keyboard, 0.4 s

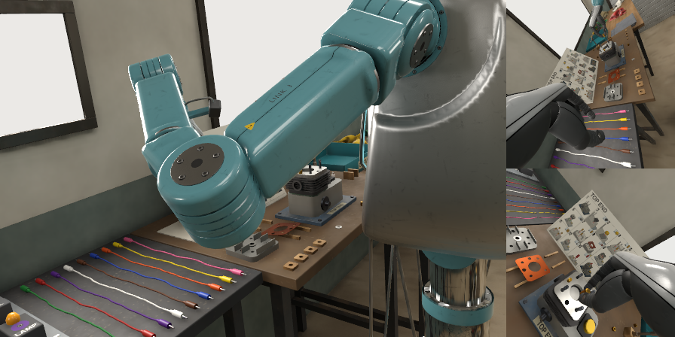R 149 281 1223, 1 100 0, -92 1 39, 0, tips 16 36 124, 16 56 125, 6 45 62. L -130 225 778, 0 100 0, -5 0 -100, 15, tips 15 -26 124, 16 -67 126, 7 -43 74. Base. Camera 498, -3 26 96, 99 10 0

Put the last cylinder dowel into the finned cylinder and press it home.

R> d1 B 0 -2 0.0
